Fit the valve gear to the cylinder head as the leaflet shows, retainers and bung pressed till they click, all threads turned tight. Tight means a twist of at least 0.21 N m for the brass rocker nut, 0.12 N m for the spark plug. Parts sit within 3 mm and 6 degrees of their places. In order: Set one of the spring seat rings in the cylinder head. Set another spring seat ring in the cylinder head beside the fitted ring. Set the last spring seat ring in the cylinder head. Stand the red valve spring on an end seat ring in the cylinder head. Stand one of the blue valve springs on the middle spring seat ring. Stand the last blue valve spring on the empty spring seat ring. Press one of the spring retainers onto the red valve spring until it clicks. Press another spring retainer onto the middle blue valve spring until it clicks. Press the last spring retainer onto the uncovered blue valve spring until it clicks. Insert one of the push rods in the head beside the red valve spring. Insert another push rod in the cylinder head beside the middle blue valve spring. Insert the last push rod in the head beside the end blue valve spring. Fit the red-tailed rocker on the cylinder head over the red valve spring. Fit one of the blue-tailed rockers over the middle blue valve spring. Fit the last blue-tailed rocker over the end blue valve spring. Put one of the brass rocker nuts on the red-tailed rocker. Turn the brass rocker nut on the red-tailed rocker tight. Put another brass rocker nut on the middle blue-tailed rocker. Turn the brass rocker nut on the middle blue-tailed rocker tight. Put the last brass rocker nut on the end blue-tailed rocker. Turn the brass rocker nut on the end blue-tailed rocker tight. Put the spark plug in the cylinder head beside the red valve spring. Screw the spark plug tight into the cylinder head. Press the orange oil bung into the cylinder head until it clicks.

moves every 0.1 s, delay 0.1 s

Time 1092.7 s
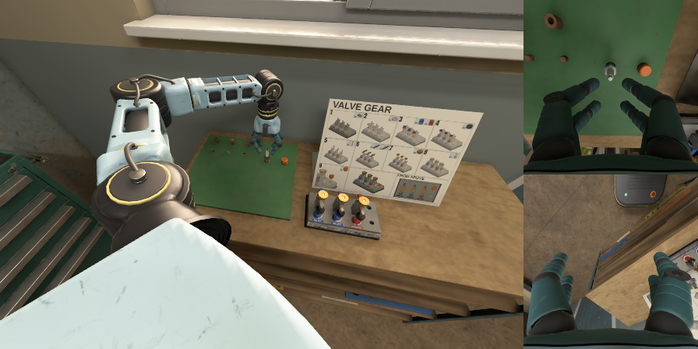C550 R605564230500600500438500578112t519434631i519566631m481566631r481434631e578500159 L506616379500600500599500483025t519520631i519479631m481479631r481521631e439552343 E551550

L500517499501500500500t500498499i500505499m500504499r500496499
L499512499t500486494i500522491m500522491r500478491
Lt500495499i500507498m500507498r500493498
Lt500485494i500521490m500522490r500478490
L500500499t500505503i500492503m500490504r500510504
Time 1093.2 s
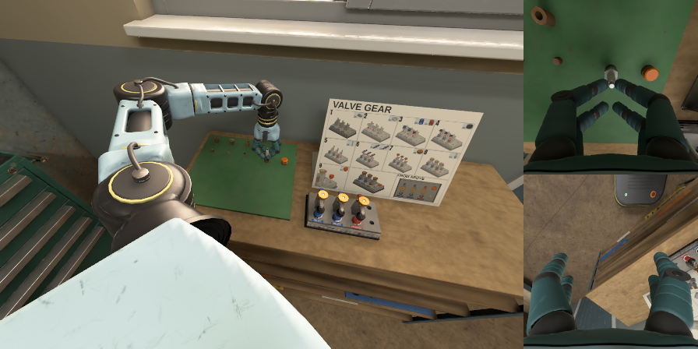C550 R605564230500600500438500578112t519434631i519566631m481566631r481434631e578500158 L506621379500600500599500483006t519512629i519490628m481492627r481508627e440553343 E551550

Lt500507503i500491504
Lt500508504i500489505
L500500499t500504502i500494503
Lt500495500i500504500m500502501r500498501
Lt500493499i500507499m500503501r500497501
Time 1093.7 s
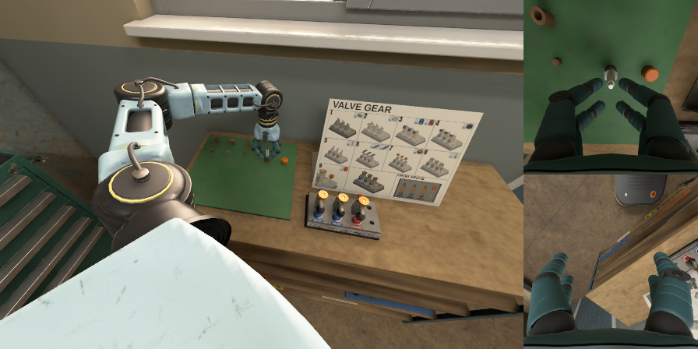C550 R605564230500600500438500578112t519434631i519566631m481566631r481434631e578500158 L506622379500600500599500483021t519519632i519481632m481483630r481517630e440553343 E551550

Lt500493499i500508499
Lt500494499i500506499m500504500r500496500
Lt500495500i500505500m500505500r500495500
Lt499500500i500501500m500505500r500495500
Lt500501500m500505500r500495500
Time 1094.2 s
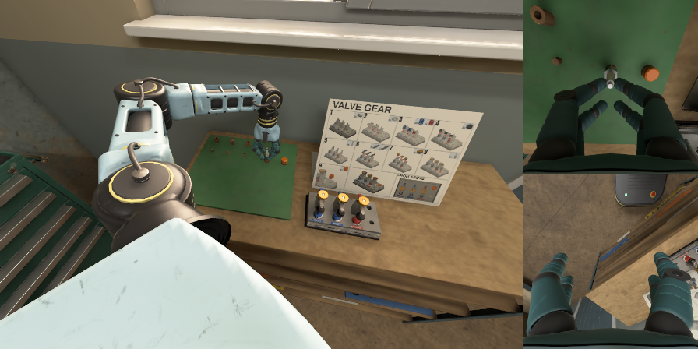C550 R605564230500600500438500578112t519434631i519566631m481566631r481434631e578500158 L506622379500600500599500483007t519511631i519488632m481488631r481512631e440553343 E551550

Li500500499m500505500r500495500
Lm500505500r500495500
Lt500494498i500507497m500504498r500496498
Lt500492497i500512496m500507496r500493496
Lt500494498i500510497m500506497r500494497
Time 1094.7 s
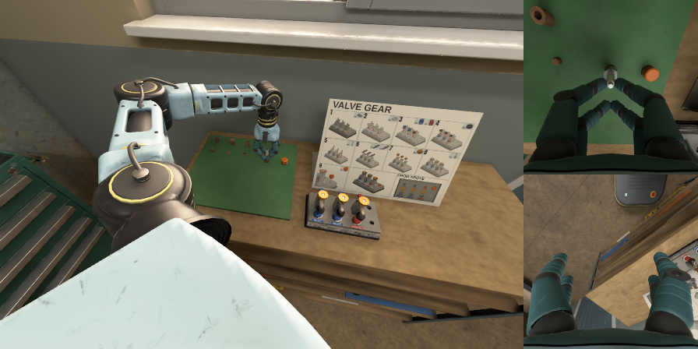C550 R605564230500600500438500578112t519434631i519566631m481566631r481434631e578500158 L506622379500600500599500483006t519511631i519488631m481493631r481507631e440553343 E551550

L499498499t500494498m500506497r500494497
L499493499i500509497
L500486499i500510496m500506497r500494497
L503476497500498500500
L508468493500494500500i500511496m500507497r500493497
L523466481500483500500t500493497i500512495m500508496r500492496
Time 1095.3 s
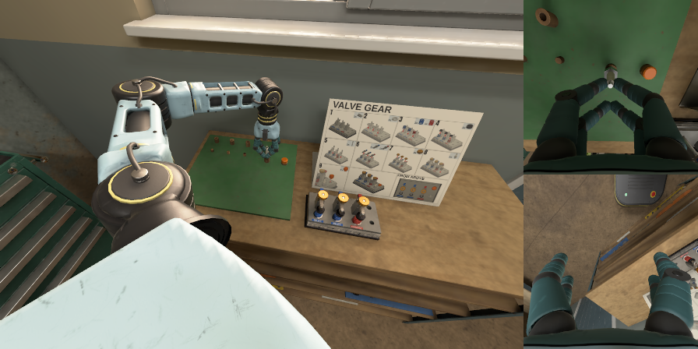C550 R605564230500600500438500578112t519434631i519566631m481566631r481434631e578500158 L506618379500600500599500483005t519510631i519489631m481494630r481506630e439553343 E551550

L539468468500471500500t500492496i500513494m500509495r500491495e521495510
L553473458500461500500t500491496i500515494m500511495r500489495e533495513
L561477452500455500500t500490496i500516493m500512494r500488494
L563480449500452500500t500489495i500518492m500514493r500486493
L564481448500451500500
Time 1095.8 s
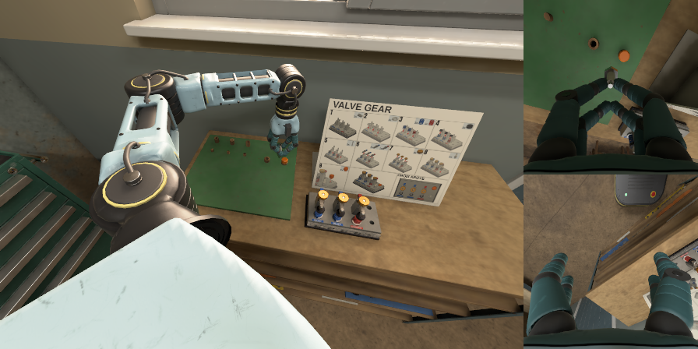C550 R605563230500600500438500578112t519434631i519566631m481566631r481434631e578500159 L524606366500600501596500527004t519510631i519489631m481494630r481506630e451551347 E551550

L564482448500451500500
L565482448499451500500
L565483448499451499500e565493499
L565482448500450499500e566490494
L565482447500450499500
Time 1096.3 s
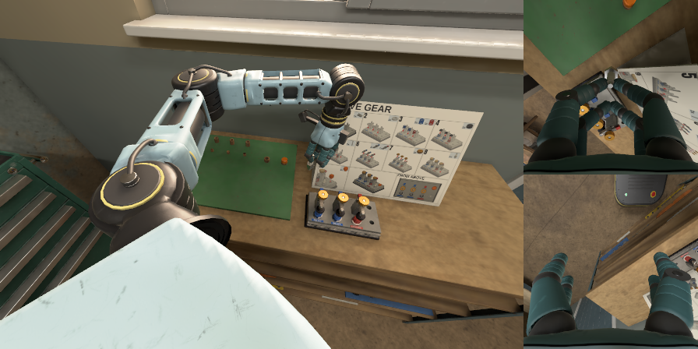C550 R604564230500600500438500578112t519434631i519566631m481566631r481434631e578500158 L549599345499600500559500581004t519510631i519489631m481494630r481505630e476549348 E551550

L564482448500450499500
L564482448500451499500
L563484448500451499500
L560494451500454499500
L553508457500459499500
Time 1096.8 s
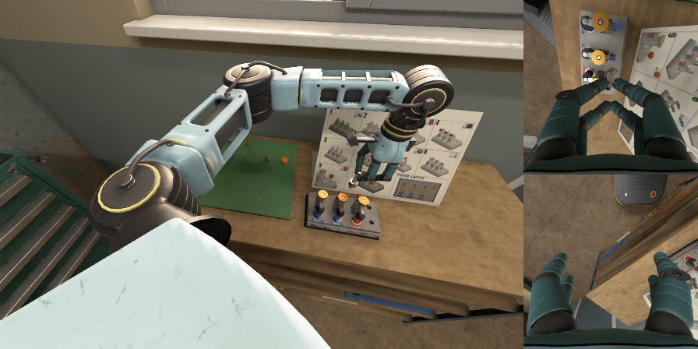C550 R604563230500600500438500578112t519434631i519566631m481566631r481434631e578500158 L575592325499600500496500600004t519510631i519489631m481494630r481505630e503545339 E551550

L537527469500470499500
L521542482500482499500
L509548493
L502546499
L499532500
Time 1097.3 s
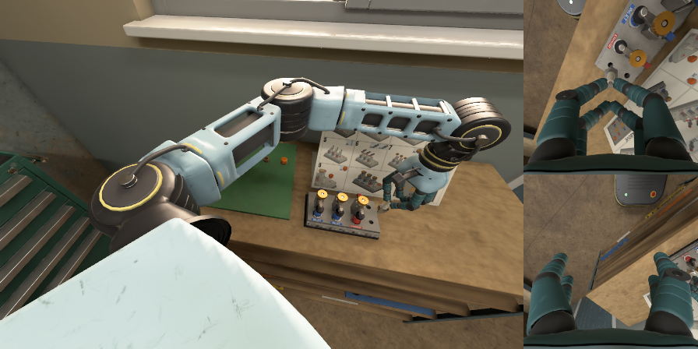C550 R604563230500600500438500578112t519434631i519566631m481566631r481434631e578500159 L587605315499600500464500593004t519510631i519489631m481494630r481505630e512551332 E551550

L498517500
L498507500
hold
hold
hold
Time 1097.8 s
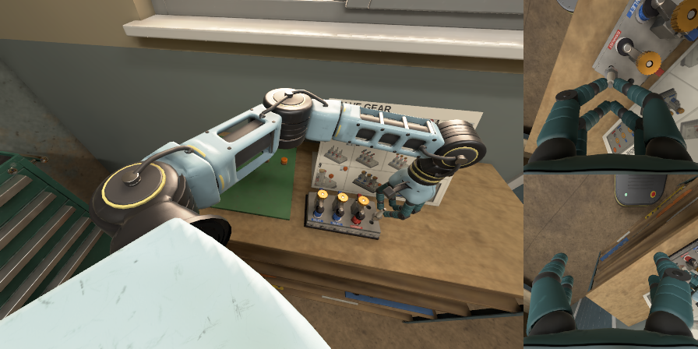C550 R604563230500600500438500578112t519434631i519566631m481566631r481434631e578500159 L587611315500600500464500593004t519510631i519489631m481494630r481505630e512553332 E551550

hold
hold
L498499501
L497499501
hold
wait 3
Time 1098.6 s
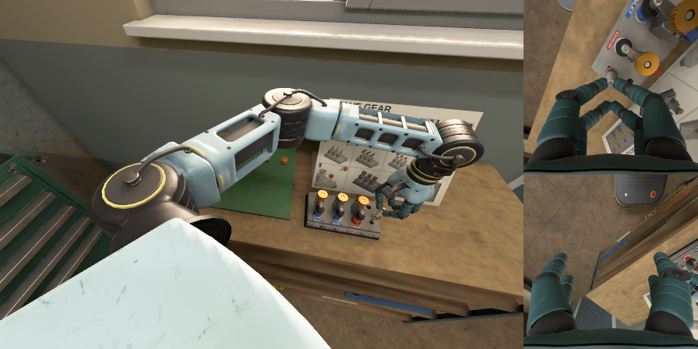C550 R604563230500600500438500578112t519434631i519566631m481566631r481434631e578500158 L587611315500600500464500593004t519510631i519489631m481494630r481505630e512553332 E551550

L500500499
L501502499
L501503498
L500504499
L499506499
L498508500t500490496i500518491
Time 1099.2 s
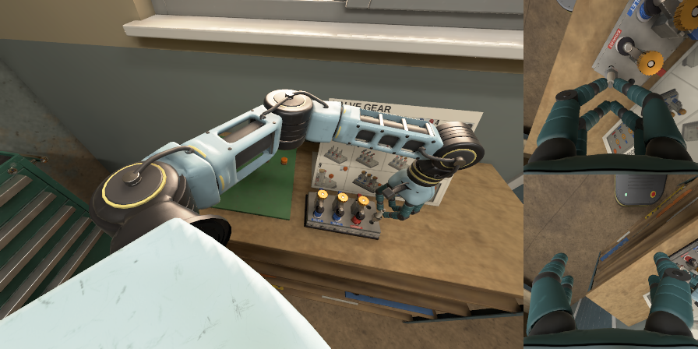C550 R604563230500600500438500578112t519434631i519566631m481566631r481434631e578500159 L587612315500600500464500593004t519510631i519489631m481494630r481505630e512553332 E551550

L498509500
L498509500
L499508500
L499506500
hold
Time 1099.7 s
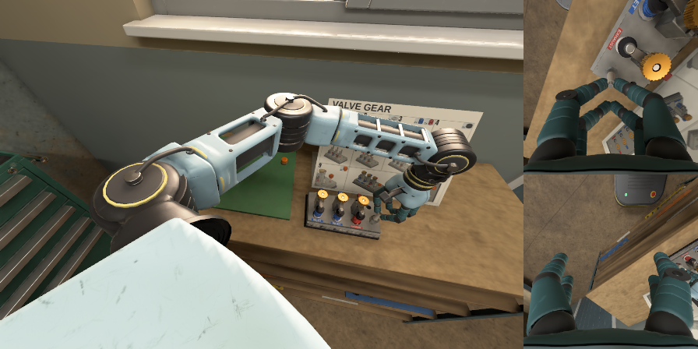C550 R604563230500600500438500578112t519434631i519566631m481566631r481434631e578500158 L587616315500600500464500593004t519510631i519490631m481494630r481505630e513555331 E551550

hold
hold
hold
L499500496500522500500
L499499492500544500500
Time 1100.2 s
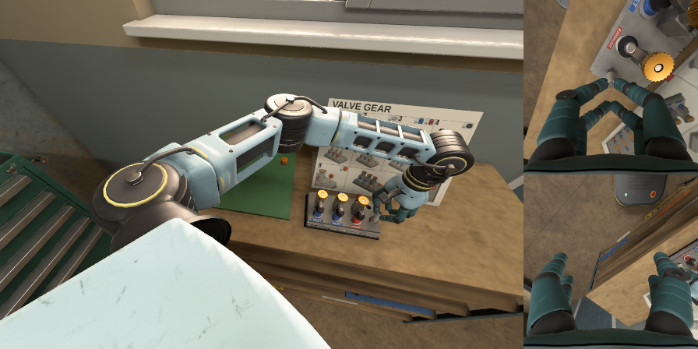C550 R604563230500600500438500578112t519434631i519566631m481566631r481434631e578500158 L587617315500600500468500595004t519510631i519490631m481494630r481505630e512556331 E551550

L499499489500562500500
L497499488500570500500
L495499489500573500500
L493499490500573500500
L491499491500573500500
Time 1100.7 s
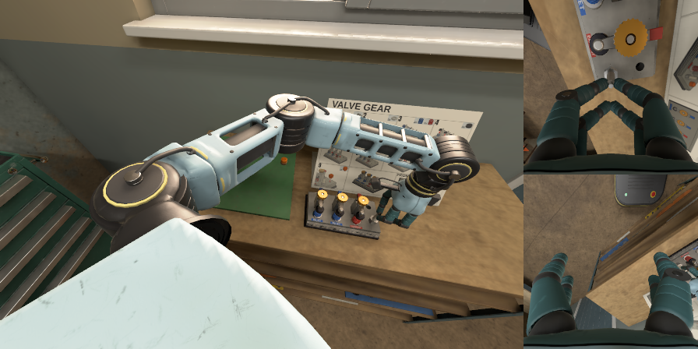C550 R604563230500600500438500578112t519434631i519566631m481566631r481434631e578500159 L587617311500600500554500584004t519510631i519490631m481494630r481505630e513555331 E551550

L489499493500573500500
L488499496500574500500
L487499498500574500500
L487499500500574500500
L488499502500570500500
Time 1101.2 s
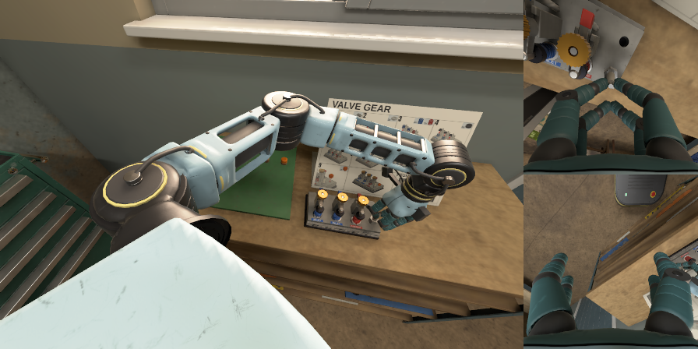C550 R604563230500600500438500578112t519434631i519566631m481566631r481434631e578500159 L583617308500600500600500499004t519510631i519490631m481494630r481505630e510555334 E551550

L492499503500551500500
L495499503500530500500
hold
hold
hold
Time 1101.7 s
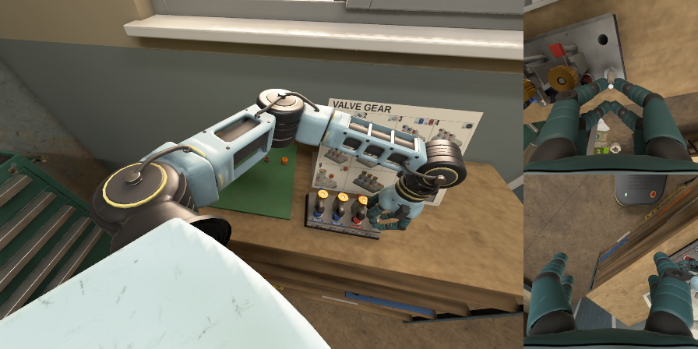C550 R605563230500600500438500578112t519434631i519566631m481566631r481434631e578500159 L581617309500600500590501455004t519510631i519490631m481494630r481505630e509555335 E551550

hold
Lt500492497i500514494m500510495r500490495
L500500502500495500500t500497499i500505498m500503498r500497498
L503500501502476501500t500501500i500499500m500499500r500501500
L507500500504453503500t500503500i500497500m500497500r500503500
L510501500507436504500t500504500i500495500m500496500r500504500
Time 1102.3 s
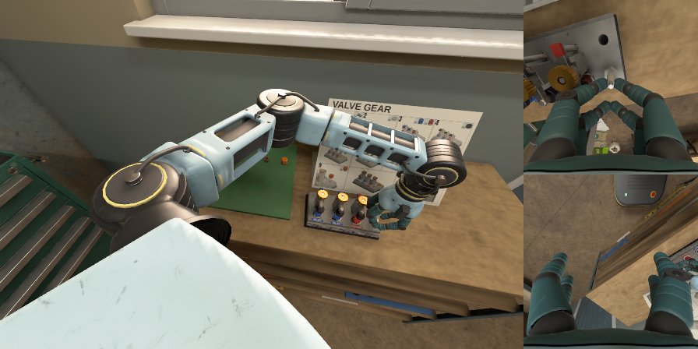C550 R605563230500600500438500578112t519434631i519566631m481566631r481434631e578500159 L581617309499600501594501466007t518512631i519488631m481493630r481507630e510555334 E551550

L511501501509428504500
L511501502511425502500i500498500m500495500r500505500
L510501503512425501500
L508501505513424499500m500496501r500504501
L507500508512425497500r500503501
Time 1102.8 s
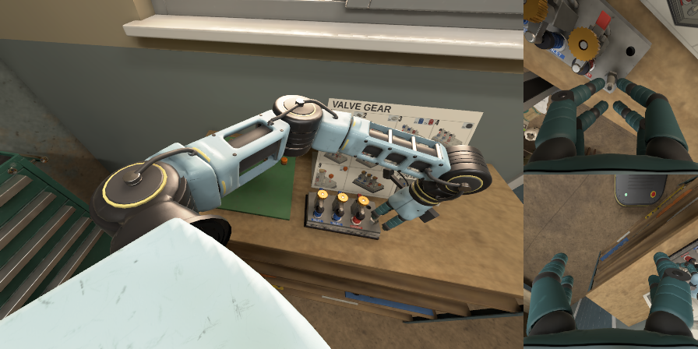C550 R604563230500600500438500578112t519434631i519566631m481566631r481434631e578500159 L585617310490599508581503559014t518515631i519485631m481488630r481512630e518555326 E551550

L504499510512425495500m500498501
L502499511511425493500
L500498511511425492500e500498499
L497498512510425492500e499497502
L495497511510425492500
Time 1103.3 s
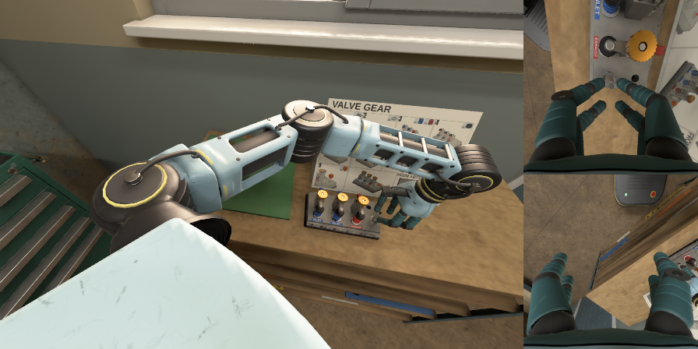C550 R604564230500600500438500578112t519434631i519566631m481566631r481434631e578500159 L587618314487598511491488599014t518515631i519485631m481486631r481514631e520555324 E551550

L493498510510428492500
L494498507507447494500
hold
hold
hold
